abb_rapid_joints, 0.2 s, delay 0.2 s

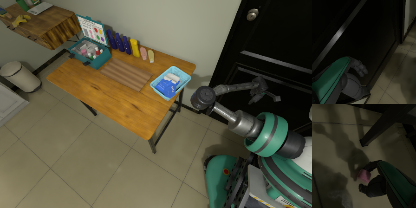R joints 27 10 -16 16 -64 -13 135, 226 -339 38, -20 21 -96, 53 -80 -29, 44, tips 15 38 124, 24 97 125, 7 97 125, -10 40 66, -22 39 59. L joints 55 105 -18 143 93 -57 26, 451 237 700, -16 5 -99, -89 43 16, 29, tips 15 -24 124, 24 -69 126, 7 -68 125, -10 -40 66, -21 -39 60. Torso joints 5. Base. Camera -263 464 1528, 41 32 -86, 52 -85 -7
T_ROB_R: MoveAbsJ [26.6,10.1,-16.0,16.2,-64.0,-13.1,134.9], vmax, fine, tool0;
T_ROB_R: g_MoveTo 44.0;
T_ROB_R: Set_thumb [14.9,38.4,124.2];
T_ROB_R: Set_index [23.9,97.2,125.1];
T_ROB_R: Set_middle [6.6,97.5,125.4];
T_ROB_R: Set_ring [-9.6,40.3,65.9];
T_ROB_R: Set_little [-21.6,39.4,59.2];
T_ROB_L: MoveAbsJ [54.8,104.9,-18.0,143.4,93.0,-57.0,25.9], vmax, fine, tool0;
T_ROB_L: g_MoveTo 29.4;
T_ROB_L: Set_thumb [14.7,-24.3,124.2];
T_ROB_L: Set_index [23.7,-68.9,125.6];
T_ROB_L: Set_middle [6.6,-68.5,125.4];
T_ROB_L: Set_ring [-10.0,-40.4,65.9];
T_ROB_L: Set_little [-21.1,-38.8,59.7];
Set_torso [5.2];
Set_base [0.0,0.0,0.0];

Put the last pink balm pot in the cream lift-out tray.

T_ROB_R: MoveAbsJ [27.0,9.2,-18.3,14.4,-68.9,-13.9,142.0], vmax, fine, tool0;
T_ROB_R: g_MoveTo 44.3;
T_ROB_R: Set_thumb [15.1,38.3,124.9];
T_ROB_R: Set_index [23.9,97.0,125.1];
T_ROB_R: Set_middle [6.5,97.5,125.3];
T_ROB_R: Set_ring [-9.6,40.3,65.8];
T_ROB_R: Set_little [-21.5,39.3,59.2];
T_ROB_L: g_MoveTo 28.8;
T_ROB_L: Set_thumb [14.9,-24.5,123.5];
T_ROB_L: Set_index [23.7,-69.0,125.6];
T_ROB_L: Set_middle [6.6,-68.4,125.4];
T_ROB_L: Set_ring [-10.1,-40.5,65.6];
T_ROB_L: Set_little [-20.8,-38.7,59.8];
Set_base [0.0,-0.1,0.0];
